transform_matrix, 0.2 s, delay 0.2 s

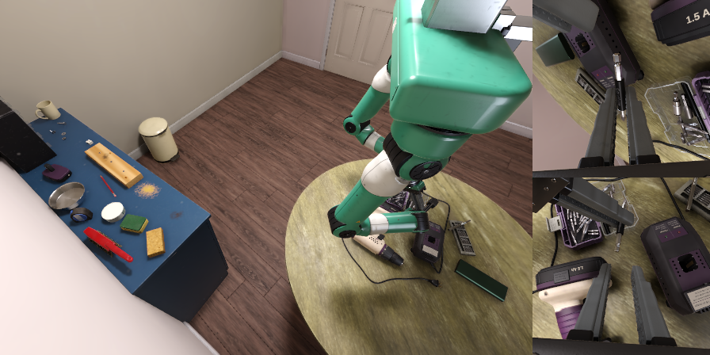R 212 -2 135, 27 58 -76, 80 -58 -15, 24. L 257 77 110, 57 -24 -79, -59 55 -59, 9. Base. Camera -174 -642 1017, -21 59 -78, 95 32 -2
right matrix: 0.529 0.803 0.275 0.212 0.571 -0.577 0.584 -0.002 0.627 -0.152 -0.764 0.135; gripper: 0.024
left matrix: -0.576 -0.588 0.568 0.257 -0.800 0.548 -0.244 0.077 -0.167 -0.595 -0.786 0.110; gripper: 0.009
base: 0.000 0.000 0.000

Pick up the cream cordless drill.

right matrix: 0.294 0.942 0.162 0.173 0.748 -0.332 0.574 -0.053 0.595 -0.047 -0.803 0.130
left matrix: -0.575 -0.589 0.568 0.257 -0.800 0.548 -0.243 0.077 -0.168 -0.595 -0.786 0.110; gripper: 0.000
